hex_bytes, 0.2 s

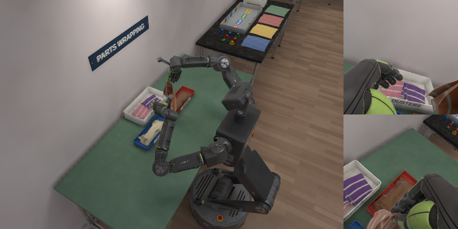R -27 1033 1286, -27 96 -7, 25 14 96, 0, tips 13 40 125, 22 51 126, 3 52 126, -13 46 122, -28 49 109. L -76 1104 1146, 21 50 84, 97 -1 -24, 78, tips 15 0 124, 21 -93 126, 4 -94 125, -12 -94 122, -28 -95 107. Base. Camera 1407, -1 73 69, 100 1 0

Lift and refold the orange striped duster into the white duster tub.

800800800800800800FFF800800800800800800800800800800800800800800800800800800800800800307800800800800800800800800800800800800800800800800800800
